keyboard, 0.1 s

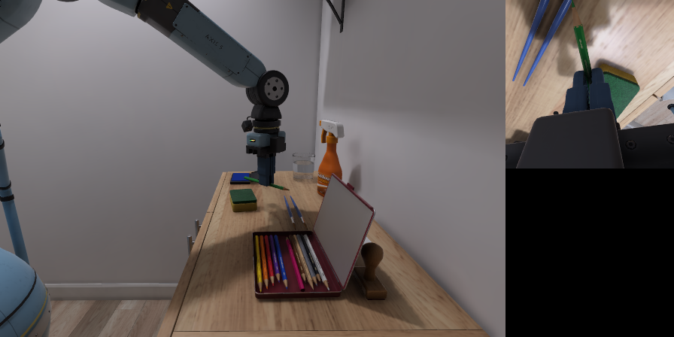R 33 205 666, 0 100 0, -71 0 -70, 7. Camera 292, 0 25 97, 100 1 0

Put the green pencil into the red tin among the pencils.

> d1 s16 e5 x7
